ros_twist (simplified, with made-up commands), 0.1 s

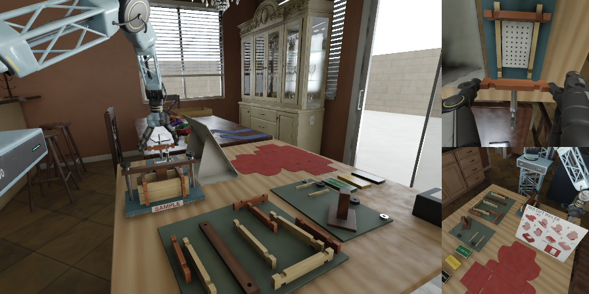R 556 601 125, 0 5 -100, -100 1 0, 135, tips 0 -82 177, 30 107 171, 0 77 178, -30 107 171. Base. Camera 411 -573 439, 37 88 -29, 92 -40 -4

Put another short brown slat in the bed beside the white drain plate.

twist: {linear: {x: -0.002, y: 0.008, z: -0.102}, angular: {x: 0.00, y: 0.00, z: 0.00}}
gripper: {position: 0.121}
thumb: {thumb_x: 0.000, thumb_y: 0.000, thumb_z: 0.000}
index: {index_x: 0.000, index_y: 0.000, index_z: 0.000}
middle: {middle_x: 0.000, middle_y: 0.000, middle_z: 0.000}
ring: {ring_x: 0.000, ring_y: 0.000, ring_z: 0.000}
cmd_vel: {linear: {x: 0.000, y: 0.000}, angular: {z: 0.00}}
